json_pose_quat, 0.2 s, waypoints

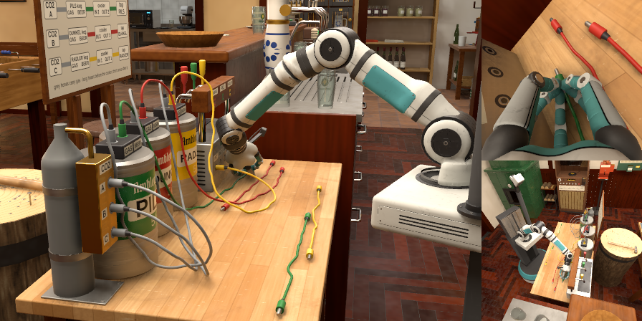R 725 -117 20, 20 -70 -68, -18 66 -73, 9, tips 0 -11 142, 9 -3 141, 10 9 144, -10 8 144, -9 -3 142. Base. Camera -281 1355 547, 56 -79 -27, -82 -58 0
{"arm": {"position": [0.725, -0.117, 0.020], "rotation": [0.055, -0.125, 0.909, -0.394], "gripper": 0.009, "thumb": [0.000, -0.011, 0.142], "index": [0.009, -0.003, 0.141], "middle": [0.010, 0.009, 0.144], "ring": [-0.010, 0.008, 0.144], "little": [-0.009, -0.003, 0.142]}, "base": [0.000, 0.000, 0.000]}

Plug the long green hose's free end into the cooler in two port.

{"arm": {"rotation": [0.055, -0.125, 0.909, -0.393], "gripper": 0.000, "thumb": [0.000, -0.005, 0.139], "index": [0.000, 0.000, 0.135], "middle": [-0.002, -0.002, 0.134], "ring": [0.002, -0.002, 0.135], "little": [0.002, 0.001, 0.135]}}
